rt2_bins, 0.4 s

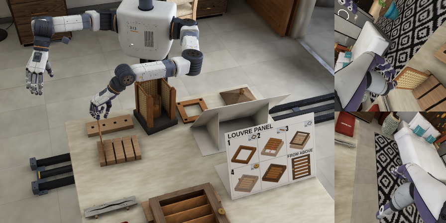R 668 -273 1131, 0 0 -100, 100 0 0, 96, tips 15 -12 123, 21 106 124, 4 106 125, -13 107 122, -28 104 102. L 676 -38 1002, 24 4 -97, -34 94 -5, 15, tips 15 -32 124, 24 -62 126, 6 -62 125, -10 -40 66, -22 -39 59. Base. Camera 1735 462 2125, -71 -14 -69, -21 98 2

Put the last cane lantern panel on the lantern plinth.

0 128 128 128 128 128 128 0 128 128 128 128 128 128 128 128 128 128 128 128 128 128 128 142 122 112 130 127 141 214 128 128 128 128 128 128 128 128 128 128 128 128 128 128 128 128 128 128
